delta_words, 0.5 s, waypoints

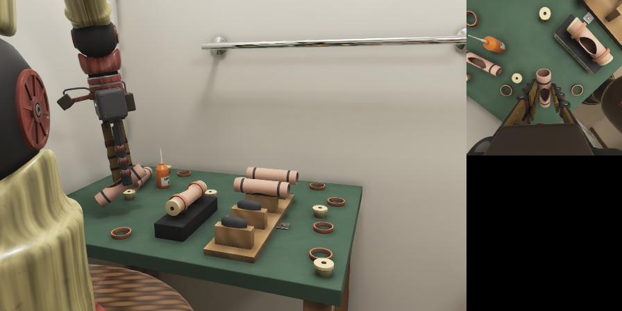R -234 247 803, 10 99 4, 41 -1 -91, 29. Camera 336, -1 26 97, 100 2 0

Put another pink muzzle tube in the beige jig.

R right 65 up 10 away 50 tipaway 16 cw 5 tipright 38 close 8
